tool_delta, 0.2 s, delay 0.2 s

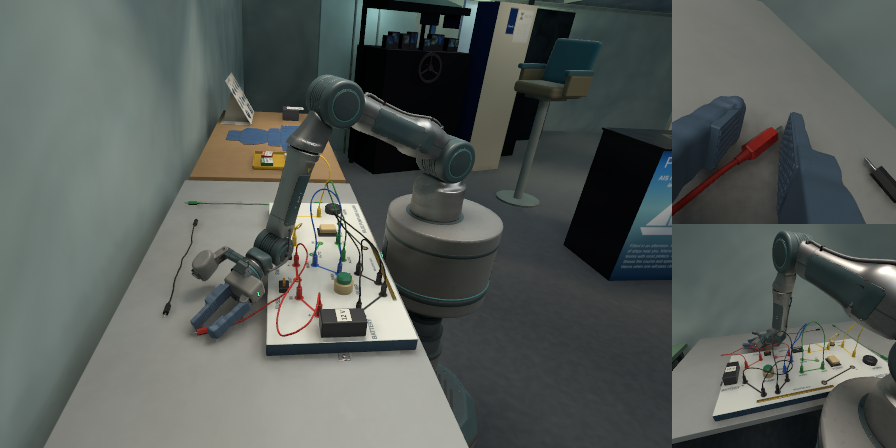R -252 607 719, -54 37 -75, -83 -11 54, 32. Base. Camera 629, 3 44 90, 100 -7 0

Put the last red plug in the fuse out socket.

R495494502500500499481 B500500500
